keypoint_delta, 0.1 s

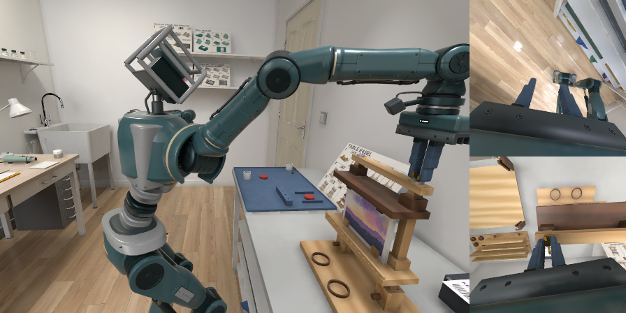R 384 153 450, 0 100 0, -25 0 97, 13. L -240 348 1246, -1 100 -1, 64 0 -77, 46. Base. Camera 514, 1 28 96, 100 -3 0

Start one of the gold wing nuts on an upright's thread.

R500502500497500511504500487 L500500500
